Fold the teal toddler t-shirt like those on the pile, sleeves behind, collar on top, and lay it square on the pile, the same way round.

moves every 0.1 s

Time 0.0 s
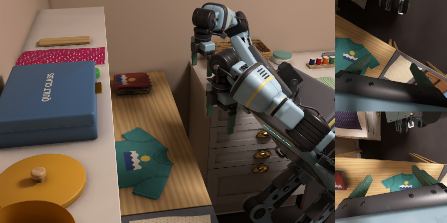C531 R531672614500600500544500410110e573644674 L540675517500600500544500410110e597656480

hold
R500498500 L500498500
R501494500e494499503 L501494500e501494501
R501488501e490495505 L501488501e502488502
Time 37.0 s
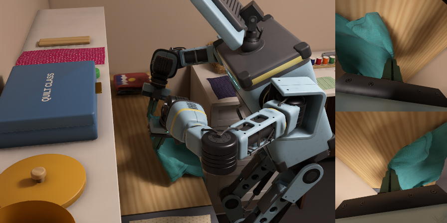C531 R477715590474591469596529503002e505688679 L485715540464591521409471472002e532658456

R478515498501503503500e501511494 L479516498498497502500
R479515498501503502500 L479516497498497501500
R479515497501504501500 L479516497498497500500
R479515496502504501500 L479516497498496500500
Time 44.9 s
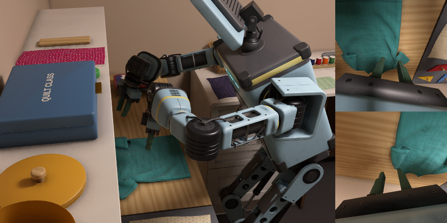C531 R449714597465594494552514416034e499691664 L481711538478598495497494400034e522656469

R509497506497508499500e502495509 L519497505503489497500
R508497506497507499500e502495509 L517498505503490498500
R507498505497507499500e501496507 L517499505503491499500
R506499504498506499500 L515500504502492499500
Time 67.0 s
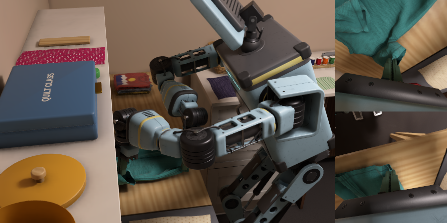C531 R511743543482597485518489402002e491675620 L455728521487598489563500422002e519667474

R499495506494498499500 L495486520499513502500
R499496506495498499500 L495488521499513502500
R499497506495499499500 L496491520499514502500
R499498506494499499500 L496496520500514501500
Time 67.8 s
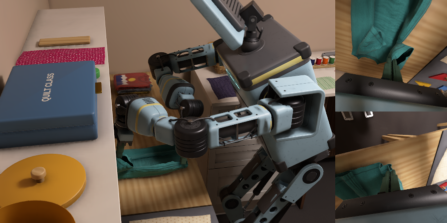C531 R510741548485594469522473406002e490677635 L452723538478597494527500404002e515664483

R500501505495499499500 L496504518500514502500
R499501504495499499500e500501513 L496504519500514502500
R499501504495499499500 L497504518500514502500
R499501504496499499500 L497506518500513501500
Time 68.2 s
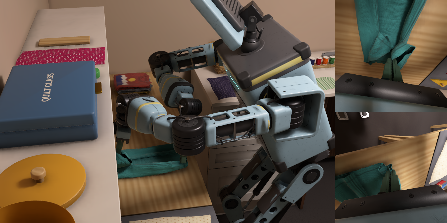C531 R510742550487592462522466409002e490678641 L450725546475597499506501400002e513666487

R499501504496499500500 L497507517500512501500
R499502504496499500500 L497509517500512502500
R500503504496499499500 L497511516500512502500
R499504504496499499500 L498514515500511501500
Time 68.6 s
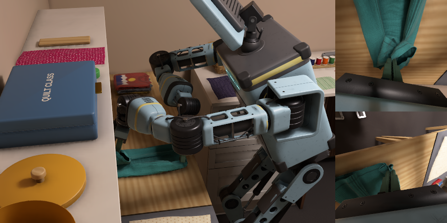C531 R509742552488589457523460411002e491680647 L449728554473596503488500401002e512668492

R499504503496499499500 L498516514500510501500
R499504503497500500500 L498517514500509501500
R500503503497500500500 L498516512500509501500
R500503503 L499515511501508501500e499505508
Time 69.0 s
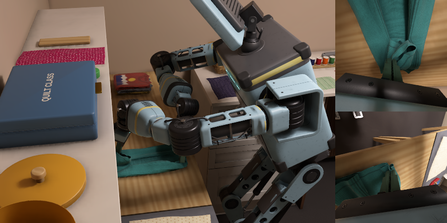C531 R509744553489587453524456413002e492682651 L448736560473596507474500403002e511673496

R499503502498499499500 L498512509501506501500
L499507506500504501500
R500501501499500500500
hold
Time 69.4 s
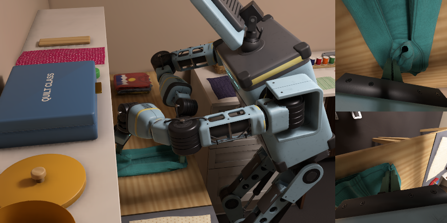C531 R509745554490586451524454414002e493683653 L447739562472596509468500405002e511673498

hold
L500501500495497500500
L500502501490495500500
L500502504486493500500
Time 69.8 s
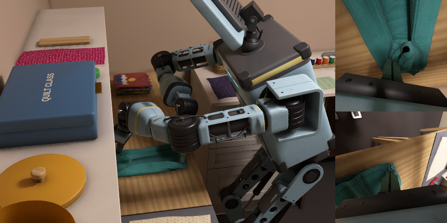C531 R509745554489586451524454414002e493683653 L448739562472596502472493404002e510673502

L499502503483492500500
L499503503482491500500
L499503502482491500500
L500503502484492501500
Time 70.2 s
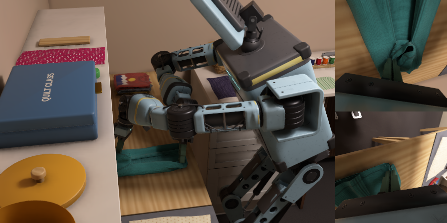C531 R509745554489586451524454414002e493683653 L447741563474593474484469406002e510672520

L500502503487494501500
L500501501492497500500
hold
L500500499
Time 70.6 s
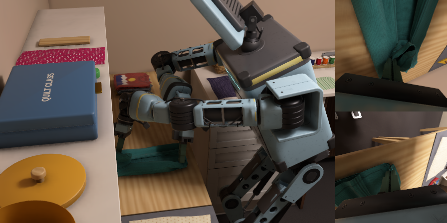C531 R509745554489586451524454415002e493683653 L447741564475589461489457410002e511674530

hold
hold
hold
hold
R500501500500500500532 L500500500500500500532
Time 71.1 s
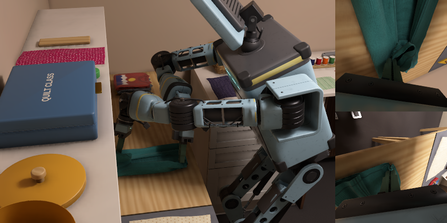C531 R509745554489586451524454414002e493683653 L447741564475589461489458410002e511673530

R500500500 L500500500501500500500
hold
R500499500 L500500501
R500499502 L500500502502500501500
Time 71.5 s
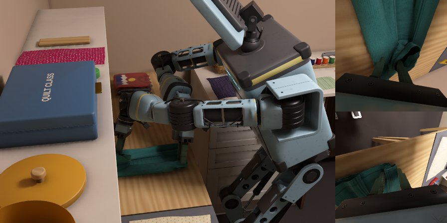C531 R509745554489586451524454414034e493683653 L447741564475589462489459410034e511673530

R499497503 L499499503503501501500
R499495505 L499497505504501501500
R499493507 L500494509505502500500
R499491510501500500500 L500492509506502501500
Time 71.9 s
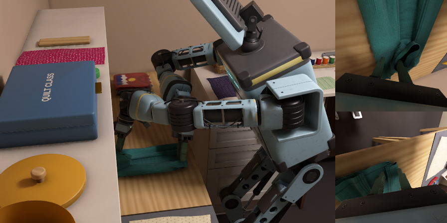C531 R509743556489586451524454414034e493682655 L447740567474591468488464408034e511673527

R498488512501500499500 L501489508506502501500
R498486512502500498500e499484510 L501485505506502501500e497488486
R498484513e499481509 L502481504506502501500
R499484512502500499500e499483509 L502481502505502501500
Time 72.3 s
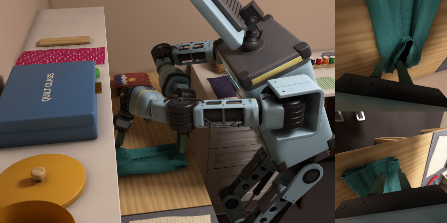C531 R508737561491587452523455414034e493675660 L447733569471593477486472405034e509668521

R499486512502500499500 L502483502504502500500
R498488511502497501500 L502485499504502500500
R498491512503493503500 L504488495503501499500
R498492513503490504500 L506489493503502499500
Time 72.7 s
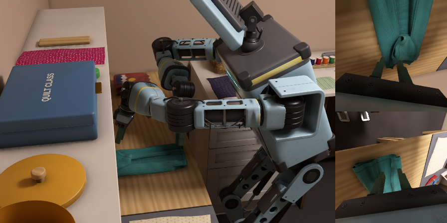C531 R507731566492589455528458413034e493670664 L449727569471594483483477404034e509665515

R497492515503489505500 L507487491504502499500
R497491517503488505500 L508486489505503498500
R496490518504487506500 L509486489505503498500
R495490518504486507500 L510487487505503498500
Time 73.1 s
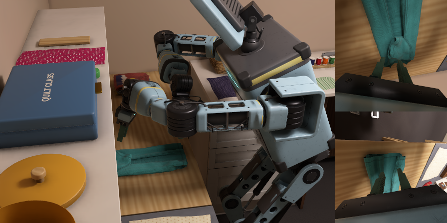C531 R506727573493590458546465418034e495664670 L452721564472595490479484404034e509662504

R495490518504485507500 L511488486505503498500e504492472
R494490518504484506500 L513489485505504498500
R493491518504484506500e508483514 L514491485505504499500
R492492517505484506500 L514493484504505499500
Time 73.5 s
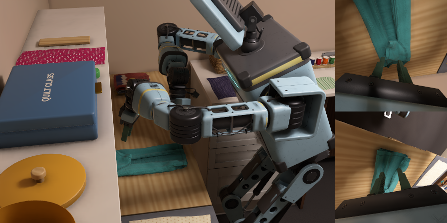C531 R503723581494592461566475430034e498657677 L458716558473596499473492404034e511660492

R492492516505485505500 L514493484503507498500
R492493516505485504500 L515494484502508498500
R492494515505486504500 L515495484502507499500
R493495513505487504500 L514496485502506499500
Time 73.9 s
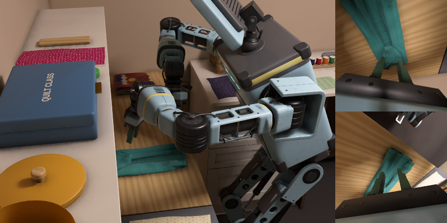C531 R500720588496594466582484445034e501653682 L464714551475597506463496407034e515660480

R494496512505488504500 L514497485502506499500
R495497511504490503500 L512498487502505499500
R496497508503492502500 L510499489501504499500
R497498505502495502500 L506500494
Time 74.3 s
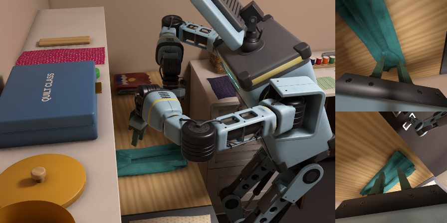C531 R498718592496596471590491458034e502651684 L469713545477597510456499410034e519660472

hold
hold
hold
R502501499500498500506 L506501501500503500506
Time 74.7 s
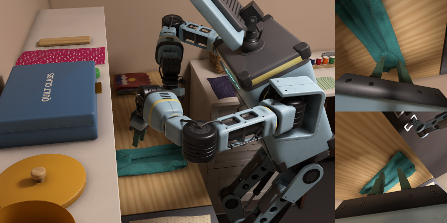C531 R497718593496596472591492459034e502651684 L470713545477597510455499411035e520660472

R503502498500496501500 L512502502500507500500
R504503497500494502500 L516503502500509500500
R504503496501493502500e496498494 L518504502500511500500
R505504496501492502500e496497493 L520505503500512500500e504499494
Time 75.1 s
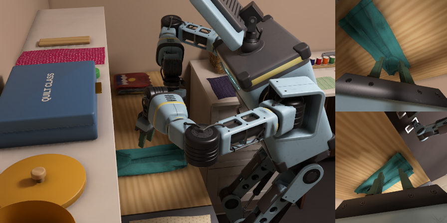C531 R499719591496596472595494468040e501651682 L477715546479597513443499418040e521662469

R505505495501492503500 L521505504499513500500
R505505495501492503500 L522505504499514501500
R506508495501491502500 L524510504499514500500
R506507495501490503500 L524509505500515500500
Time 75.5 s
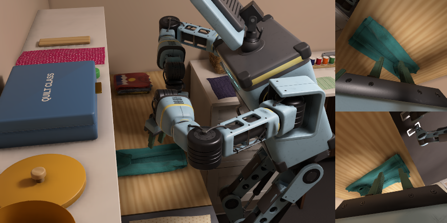C531 R501722589496596473598498481040e500651679 L487717548481597516427497432040e523662466

R506507494501490503500 L525509505500515500500
R506507493501490503500 L525510506499515501500
R506508493500491502500 L525510506499516501500
R507508493500491502500 L526511506499516500500
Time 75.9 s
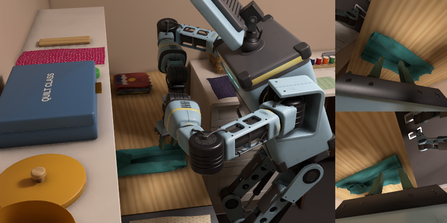C531 R504725586496596473600502495040e497652675 L498721550484597519413495451040e524665465

R507508492501491502500 L527512507500515500500e501503499
R507509491501491502500 L526512507500515501500
R506510491501491502500 L524512506500515501500
R505511493501492502500 L520514506500514501500
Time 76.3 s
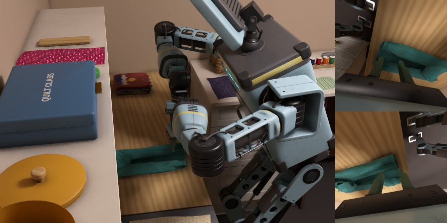C531 R507729583497597474599506509040e495654670 L509727553487597522404494471040e525667465

R504511494501493502500 L516515505499512501500
R504513496500494501500e497505491 L511516503499509500500
R503515497500496500500 L506517502500507500500
R502517498 L503518502
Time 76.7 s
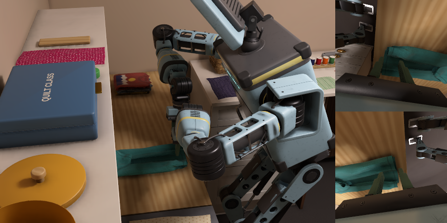C531 R508735581498597475598507516040e493657666 L513734555489597523402493484040e525671465

R501517499 L502517501
R501511500 L501510500
R500503500
L500500500
hold
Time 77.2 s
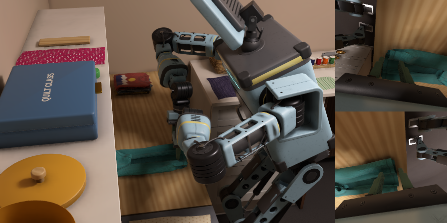C531 R509739581498597475598507516040e493660665 L513738555489597523402493484040e525674466

hold
R500503500 L500503500
R500506500 L500506500
R500508499 L500508500
R499509499 L501508500
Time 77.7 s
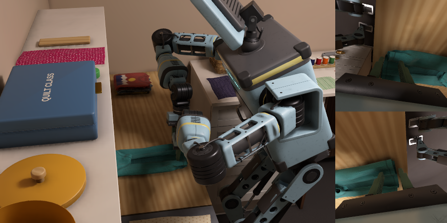C531 R509741581498597475598507516040e493662665 L513740555489597523402493483040e525675466

R499510500 L501509500
R500511500 L501510500
R499510500 L500510500
R499509500 L500509500
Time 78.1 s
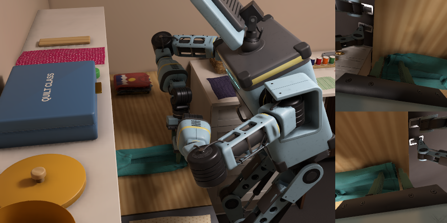C531 R508746581498597475598507516040e493665664 L513744555489597523402493483040e526678466

R500508500 L501508500
R500507499 L501507500
hold
R500502500
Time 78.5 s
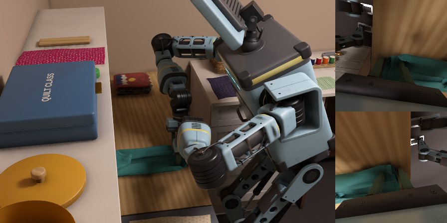C531 R508748581497597475598507517040e493667664 L514746555489597523402493484040e526679466

hold
hold
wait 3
R500502500500500500492 L500502500500500499492
R499503500 L499502500
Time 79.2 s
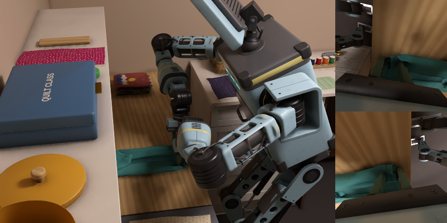C531 R508748581496597475598508517032e493667664 L513746555489597523402493483033e526679466

R498503500500500499492 L497502500500500499492
R495503499e499497498 L495502499500500500492
R494503499500500499492 L494502499500500500492
R493503499 L493503498500500499492
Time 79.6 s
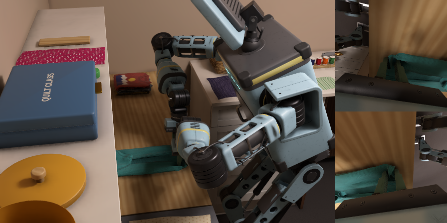C531 R506748580497597475598507517019e492665664 L511746555489597523402492484017e526679466

R496504500501500499492 L495503499500500499492
R497504500 L497503499500500500493
R500504501500500500495 L499503499500500500495
R500504501500501500500 L500503499499500499496
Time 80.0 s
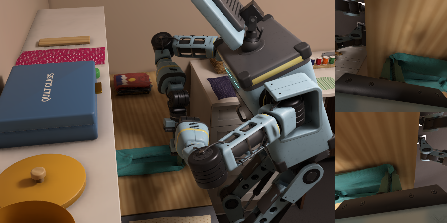C531 R505748580496597475598508517006e492665663 L510746555489597523402492484005e526679466

R500504501500501499497
L500503500500500500497
hold
hold
R500504501501500500497
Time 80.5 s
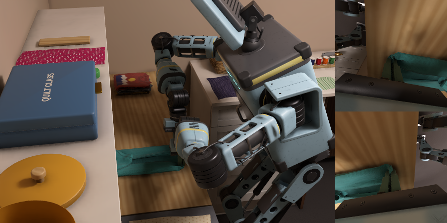C531 R505748580497597474598507516003e492665664 L510746555488597523402492484004e526679466

hold
hold
R499498501500500499500 L500498499500500499500
R499492501500500498500 L500493499500500498500e498492500
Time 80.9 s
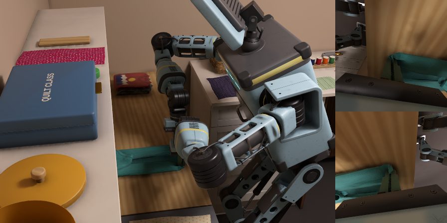C531 R505747580497597475598507516003e492665664 L510746554489597523402493484004e526679466

R498486500 L498488500
R498483500501500499500 L498486500500500498500
R497481500501500499500 L497484499
R496481499 L495483499500499499500
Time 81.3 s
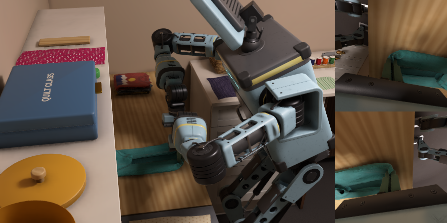C531 R504741580499597475599505516003e492660665 L510740554491597523401495484004e525674466

R495481499500500498500 L494482499500499499500
R493480499 L493482499500500499500
R490479499e502485501 L491481499
R488479498501500501500e501483500 L488479498
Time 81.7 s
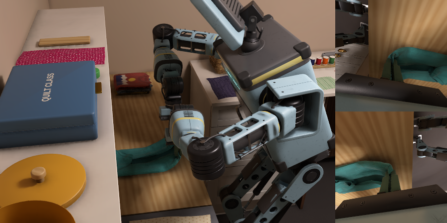C531 R501732580501597475599504516003e493655666 L506732554492597523401496484004e525669465

R485479497e501485500 L485478497
R483479497e501488501 L482479497
R480479497e501490500 L480479497500500501500
R479482497500500501500e501491501 L479481496
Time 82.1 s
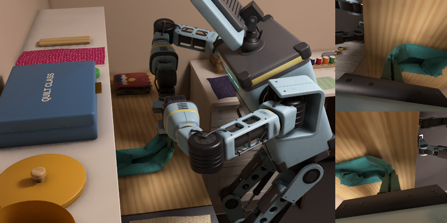C531 R494723578500597476599504516003e494649666 L499723552492597523401496484004e524664465

R477484495499500502500e501491499 L477483496500499502500
R476487495499500503500e500495497 L476486496500500503500
R474489495500500503500e499497497 L474489496499500503500
R472489495500500503500e499496495 L472489495499500503500
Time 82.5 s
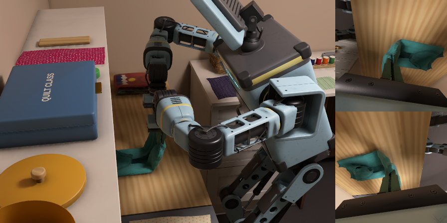C531 R483717576497597475598508516003e494647665 L489716550489597522402492484004e523661466

R470489494499500504500 L470489495500500504500
R470492494499500503500 L470492494500500503500
R471496494500500503500 L471497494499499503500
R470497494500500504500 L470497495499499504500
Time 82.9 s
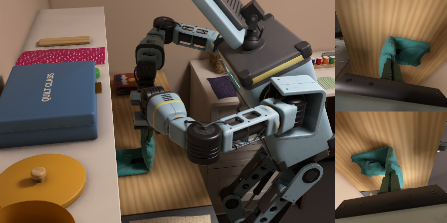C531 R470713574492596474598512516003e493646661 L476713548484596522402488484004e522659468

R471501494499500503500 L470501495500500504500
R471504495499500503500e496504489 L470504495500500503500
R471508495499500503500e496504489 L471508495500500503500e494503508
R471510494500500503500 L472510495499500503500
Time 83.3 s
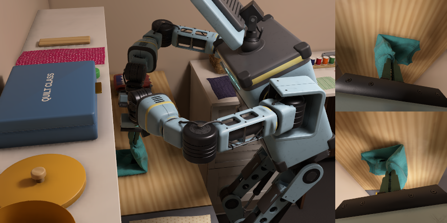C531 R458715572488596474597516516003e491648657 L463715546480596521403484484004e520660472

R472510494499500503500 L473510495499500503500
R474513495499500503500 L475514495500500502500
R476514496 L476514495500499503500
R478513495500500502500 L478514497
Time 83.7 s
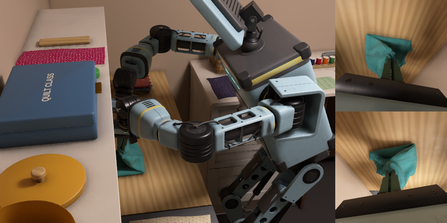C531 R447720570485595473597520516003e489653652 L452720544477595521403480484004e518663476

R480514496500501502500 L480514497499500502500
R482515496499501502500 L482515497
R483516497499500502500 L483516497500500502500
R484517497e499509489 L484516497
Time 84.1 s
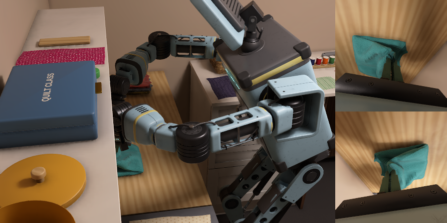C531 R439726568483595473596522516003e489659647 L444726543475595520404478484004e516667481

R485516497 L485516497
R487516497500500501500 L487517498500500501500
R488516498 L489517498
R489515498 L490515498499500502500e498505508
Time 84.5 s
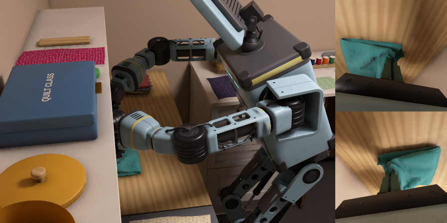C531 R433733567482595473596523516003e488663641 L438733541474594521404477484004e515672485

R491514498500500501500 L491513499e498504509
R493513498 L492512499e498505508
R495508500 L495508499
R498503500499501501500
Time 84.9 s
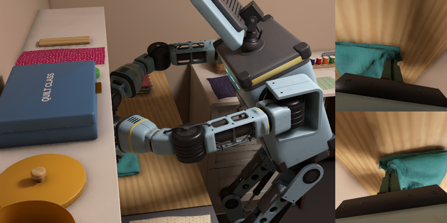C531 R430739567482594473596523516003e488667638 L435738541473594520404476485004e514674488

hold
L501500500
hold
hold
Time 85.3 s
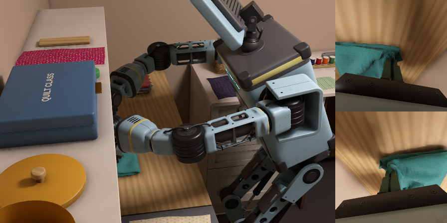C531 R430738567480594472596524515003e488667639 L435738541473594520404476485004e514674488

hold
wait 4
R500501500501499499531 L499501500501500500530
R500502500501499498500 L499503500501500499500
R499503499500500498500 L499504500500500497500
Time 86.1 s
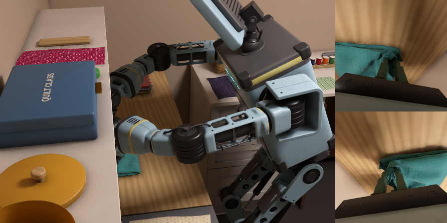C531 R430739567482595473596522516029e488667638 L435739541474594520404477484026e514674488

R498503499500500498500 L499503501500500497500
R497502500 L498501500
R496501500 L496500499
R493499499500500502500 L493498498500500503500
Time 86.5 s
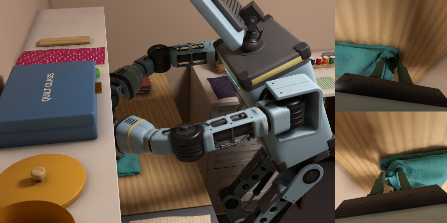C531 R428740567484595473596521516034e488668636 L433739541476595521404479484034e513675491

R490497499499500505500 L490497498499500505500
R490494500499500506500 L490495496499500506500
R492492502499501506500 L492492497499500506500
R495487503499501505500 L495487496499500505500
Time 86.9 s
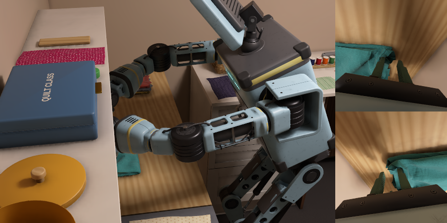C531 R424737567476593472594529515034e488667637 L430737539468593519406470485034e513674490

R497483503499500504500 L498482496499500504500
R498481503499500504500e499487509 L499481496500500503500
R499482503500500503500e500485508 L501483495500499503500
R504486503501500501500 L506485493500498501500
